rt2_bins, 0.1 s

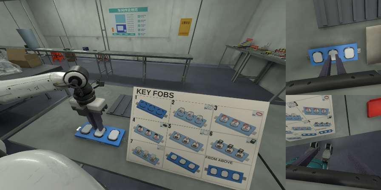R 300 -200 1073, 0 0 -100, 0 -100 0, 128. L 277 381 876, 0 0 -100, 32 -95 0, 18. Base. Camera 145 47 1262, 70 44 -57, 53 -85 0

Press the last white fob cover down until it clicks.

0 128 128 128 128 128 128 0 130 129 141 128 128 128 154 128 128 128
